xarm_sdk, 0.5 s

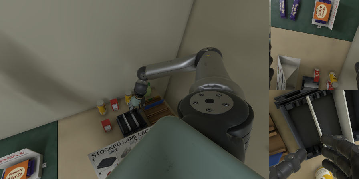R 403 -376 116, 7 9 -99, 56 82 11, 22, tips 0 -21 145, 23 19 147, 0 19 147, -23 19 147. L 540 242 517, 0 0 -100, 97 -26 0, 126, tips 0 76 145, 23 -74 147, 0 -74 147, -23 -74 147. Base. Head -46 47. Camera 110 -57 799, 47 -48 -74, -72 -70 0
right.set_servo_cartesian([403.4, -375.5, 116.4, 173.7, 0.4, 145.7])
right.set_gripper_position(151)
right.move_thumb(0.0, -20.8, 145.1)
right.move_index(23.0, 18.8, 146.5)
right.move_middle(0.0, 19.4, 146.6)
right.move_ring(-23.0, 18.9, 146.8)
left.set_servo_cartesian([540.3, 242.0, 516.9, -179.9, 0.3, 75.2])
left.set_gripper_position(850)
left.move_thumb(0.0, 75.7, 144.9)
left.move_index(23.0, -74.0, 146.6)
left.move_middle(0.0, -74.0, 146.6)
left.move_ring(-23.0, -74.0, 146.6)
base.move(0.0, 0.0, 0.0)
head.move(-45.7, 47.4)

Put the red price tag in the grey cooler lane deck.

right.set_servo_cartesian([436.2, -475.1, 93.9, 172.0, 0.1, 90.8])
right.move_thumb(0.0, -21.1, 145.0)
right.move_index(23.0, 18.6, 146.5)
right.move_middle(0.0, 19.9, 146.5)
right.move_ring(-23.0, 19.5, 146.9)
left.set_servo_cartesian([540.9, 240.8, 516.8, -179.9, 0.2, 75.2])
base.move(-0.1, 0.0, 0.0)
